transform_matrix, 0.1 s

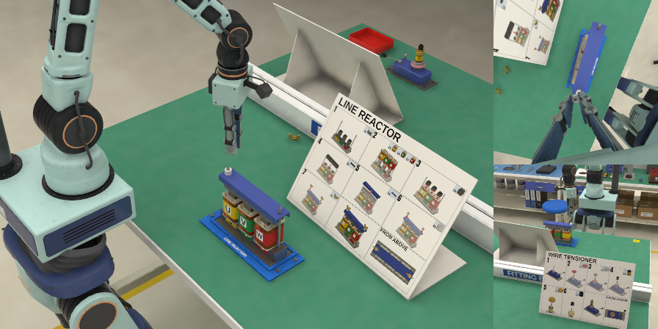R 367 -99 230, 0 1 -100, -86 -51 -1, 16. Base. Camera -452 -1120 1165, 51 61 -61, 77 -64 0
matrix: 0.513 -0.858 0.002 0.367 -0.858 -0.513 0.007 -0.099 -0.005 -0.005 -1.000 0.230; gripper: 0.016
base: 0.000 0.000 0.000

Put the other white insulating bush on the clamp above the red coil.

matrix: 0.503 -0.864 0.000 0.364 -0.864 -0.503 -0.004 -0.163 0.004 0.002 -1.000 0.249; gripper: 0.006
